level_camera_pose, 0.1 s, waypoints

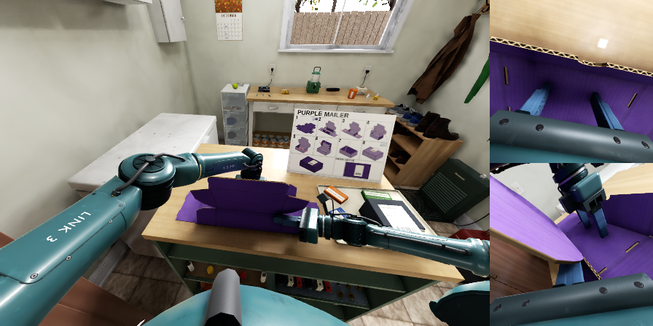R 108 475 303, -90 27 35, 43 31 85, 0. L 20 524 410, 0 100 -3, 99 0 -13, 70. Base. Camera 539, 0 62 78, 100 0 0
R527619326410527535543531585000 L505631352500600497599500487070 B500500500

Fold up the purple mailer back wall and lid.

R528620329411532533543531585000 L505633352501600495599499487070
